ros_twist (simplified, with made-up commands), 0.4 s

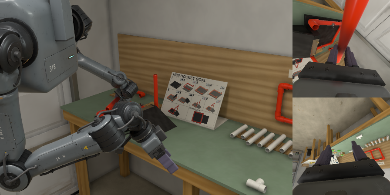R 429 -86 357, 52 22 -83, -39 92 0, 64. L 54 709 247, -50 71 -49, -66 6 75, 25. Base. Camera 526 -886 873, -18 92 -36, 98 18 -4

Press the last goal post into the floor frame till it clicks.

right_twist: {linear: {x: 0.000, y: 0.000, z: 0.000}, angular: {x: 0.00, y: 0.00, z: 0.00}}
right_gripper: {position: 0.064}
left_twist: {linear: {x: 0.031, y: 0.016, z: 0.000}, angular: {x: -0.56, y: 0.88, z: -0.54}}
left_gripper: {position: 0.000}
cmd_vel: {linear: {x: 0.000, y: 0.000}, angular: {z: 0.000}}
